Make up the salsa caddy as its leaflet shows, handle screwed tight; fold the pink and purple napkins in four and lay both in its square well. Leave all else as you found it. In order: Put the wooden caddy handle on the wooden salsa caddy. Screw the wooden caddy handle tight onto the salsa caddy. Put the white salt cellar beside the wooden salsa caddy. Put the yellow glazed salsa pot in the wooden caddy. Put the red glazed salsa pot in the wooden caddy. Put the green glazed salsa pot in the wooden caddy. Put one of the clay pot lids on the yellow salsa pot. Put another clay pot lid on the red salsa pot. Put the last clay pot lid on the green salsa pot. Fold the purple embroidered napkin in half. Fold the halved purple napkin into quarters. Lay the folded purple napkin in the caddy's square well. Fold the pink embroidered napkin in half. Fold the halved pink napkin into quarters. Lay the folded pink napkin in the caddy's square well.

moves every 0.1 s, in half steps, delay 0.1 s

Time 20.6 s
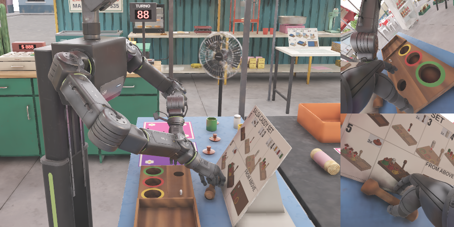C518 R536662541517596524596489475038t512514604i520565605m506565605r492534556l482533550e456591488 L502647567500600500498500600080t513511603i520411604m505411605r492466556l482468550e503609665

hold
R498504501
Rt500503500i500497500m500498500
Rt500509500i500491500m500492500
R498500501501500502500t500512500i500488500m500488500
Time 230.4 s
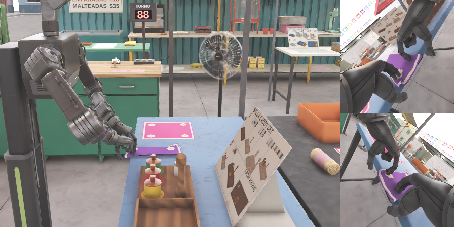C518 R452667617522596516578473556040t513513605i520565605m505566605r492534555l482533550e432603527 L451668641525596490412527538040t512487604i520434606m505434606r492467555l482468550e397619725

R497514497528500459500t500506499i500497499m500497499r500500499e450534491 L496512500480500454500m500501500
R497512499530500459500t500502500i500498500m500498500r500499500e456534499 L496512500482500453500t500497500i500503500m500503500
R500510500530500459500t500502500r500500501 L499512498483500455500t500496500m500502500
R499508503529500461500t500506500i500497500m500497500r500500499l500501499 L499510498483502457500t501492499i500505499m500504499r500499498l500499499
R502504504521498473500t500504500i500496500m500496500r500501500l500501500 L501504497486502469500t500496500i500504500m500504500r500499500l500499500
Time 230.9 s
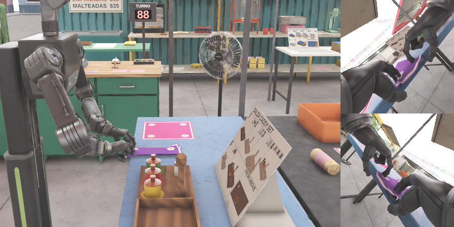C518 R453669617547581534566442547035t513516604i520563605m505564605r492533556l482533550e421610525 L452670640553581478425558532034t513483604i520437606m505437605r492467555l482468550e385621724

R502498506i500498500m500498500 L503498497i500503500m500502500
R502494506t500506498i500496499m500496499r500500499l500500499 L505496496m500501500r500500501l500500501
R504494505t500503500i500496500m500496500r500499500l500499500 L506494498t500496500i500505500m500505500
R503494503t500503500i500496500m500496500 L504494498i500505500
R503494503t500501501i500497501m500496501r500500501 L504492498t500496500i500505500m500505500
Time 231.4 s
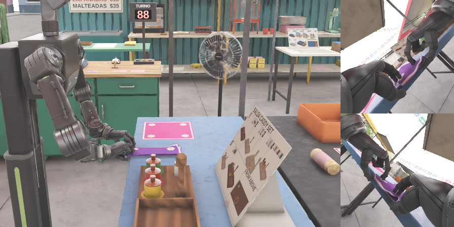C518 R454669618554574540560433544022t513523604i520557605m505558605r492533555l482533549e419612526 L453669639561574473432567530023t513479604i520443605m505443605r492466555l482467550e383623722

R502494504t500502500i500496500m500496500 L504492498t500496500i500505500m500505500
R503492503t500503500i500495500m500495500 L503492497t500496500i500505500m500505500
R504490505t500503500i500494500m500495500 L503492497t500496500i500505500m500505500
R503490503t500503500i500495500m500495500 L503490497t500496500i500506500m500505500
R502490504t500503500i500495500m500495500 L504490498t500496500i500506500m500505500
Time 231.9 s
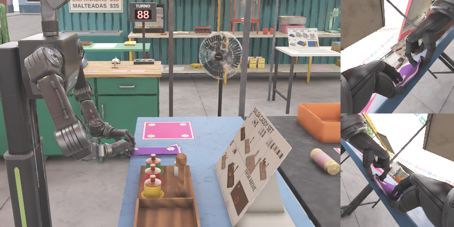C518 R455668619554574540560433544012t513526604i520550606m505551605r492534556l482532550e420612526 L454668639561574473432567530009t513473604i520450606m505450605r492466555l482467550e383623722

R502490504t500503500i500494500m500495500 L504490498t500496500i500506500m500505500
Rt500503500i500494500m500495500 Lt500496500i500506499m500505500
R501494502t500504500i500494499m500495500 L502494499t500495500i500506499m500505500
R503482503500500504500i500494498m500495500 L504482498500500504500t499495500i500505499m500506500
R510466502500500509500t499501501m500495500 L510464498500500509500t500493500
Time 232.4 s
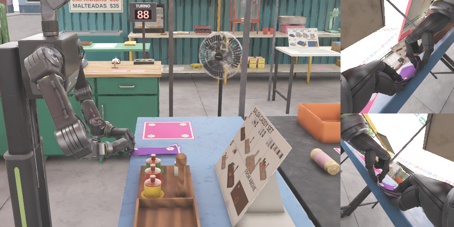C518 R456666619554575540560433544000t513530604i520542605m505544606r492534556l482532550e420612526 L455666639561574473432567530000t513469605i521458605m506457606r492466555l482467550e384623722

R519442503498502516500t499502500i500499500m500499500 L520442500499500518500t500493499i499502499m500503498
R529426501499502522500t500507498i499498500m500497498r500500499e531452476 L529424501500500524500t500487496i498505498m499507496r500500499l500500499e544478527
R537412499499500529500t501509497i498497499m499496498r500500497l501501498e541438474 L537412499499500529500t501484495i497506498m499509496r500500497l500500498e567472530
R542406501499498533500e549428477 L541406500499500533500l501500498
R546402502499498538500l501500498e552420479 L546404500499500538500t501484495m498509496l501500498
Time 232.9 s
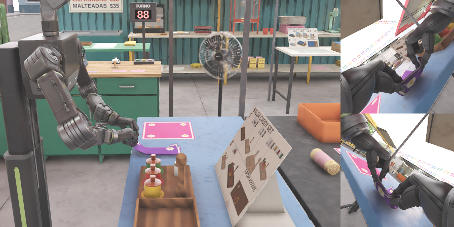C518 R461653619543582539570443543000t513531605i520540605m505541605r492534554l482533548e425605522 L461653639550582473423556529000t513469606i520460605m507458607r492466553l482467549e390620726

R546402502499500538500t501507498m500497498r500500498l500500498e555414485 L546402502499502538500t501483494i498507497m497509495r500500498l501500498
R545398502499500538500t501508497r500500498e554406489 L544400501499502538500t501481494i497508497r500500498l500500498
R545396502499500538500t501507498r500500498l500500498e552400495 L544396501499502538500t501481493m499510494r500500498l500500498
R545390502500500535500t501508498r500501498l500501499e549392496 L541390500498502536500r499500498l500500498
R542386501498500531500t501509497i499496498m500496498l500501499 L539386500499502533500r499500498
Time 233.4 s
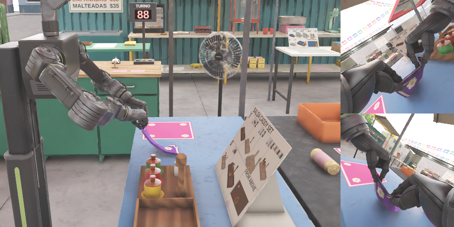C518 R470633620520590538582463544000t513531605i520541605m505541605r492534551l482533546e435587519 L470633639527592473411535529000t512469606i520459605m506458607r492466550l482467546e410611729

R538380501499500527500t501510497i499495498l500501499 L535380500499502529500r500500498l500499498
R533376501500500524500t501511496m499495497r500501498l500501498 L532376499500500524500m497510495r500499498e593418494
R529372502500500520500t501512496i498494498m499494497 L528372499500500520500e593390503
R529372501499500518500t501511496i498495498m499495497 L527372501501500517500l500499499e585368509
R527372501500498515500t500507498i498497499m500497499r500501499 L527372501500500515500r500499499e571358508
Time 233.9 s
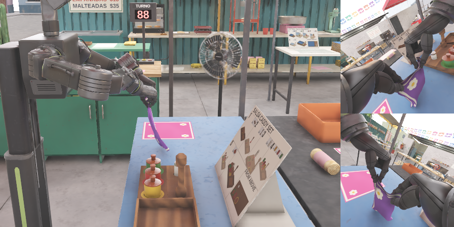C518 R478608620503592538587479544000t513532605i520540605m505541605r492535548l482535543e442565519 L477608638510596472406518529000t512469606i520459605m503459607r492465548l482466543e429596727

R527372501500500515500i499497499l500500501 L527372501500500515500e555354507
R525372502500500515500r500500501 L527372501498500516500r500499499e540354502
R522376501500500515500l501499501 L524376500497500514500e526358500
R518398501501500513500l501499501e500458509 L520396500498500512500e514384496
R513424501500498509500r500500501e499462513 L513422501500500509500e509414496
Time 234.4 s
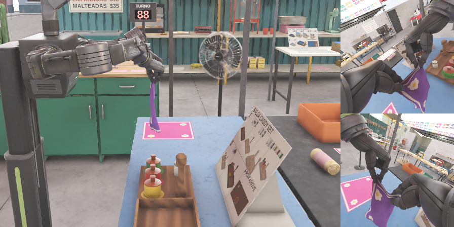C518 R484583620493592538589488544000t513531605i520540605m505541606r492535549l482534544e442546520 L483583639499596472405508529000t512468606i520459605m503461606r492464547l482465543e441567728

R507456501 L507454501e501448497
Le501478497
L500492500
hold
hold
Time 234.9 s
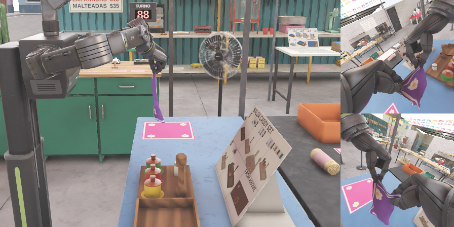C518 R485575620490592538589491545000t513531605i520540605m505541606r492535550l482534545e442541522 L485575639496596472404504529000t512468606i520459605m503461606r492464547l482465543e442555728

hold
hold
hold
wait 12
B500495500
B500488500
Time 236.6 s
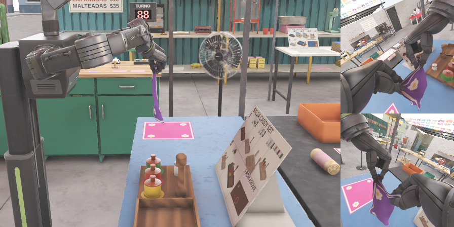C518 R485575620490592538589491545000t513531605i520540605m505541606r492535550l482534545e442541522 L485575639496596472404505529000t512468606i520459605m503461606r492464547l482465543e442556728

B500479500
B501471500
B501463500
B501457500
B501451499
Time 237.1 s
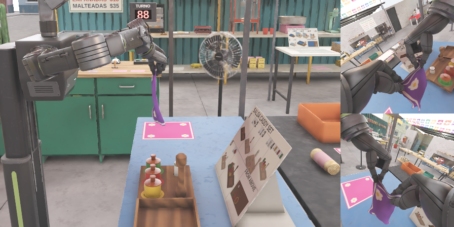C518 R486575609490592538589491545000t513531605i520540605m505541606r492535550l482534545e442541510 L485575627496596472404505529000t512468606i520459605m503461606r492464547l482465543e443555715

B501445499
B501440500
B501436500
B501434500
B501432500
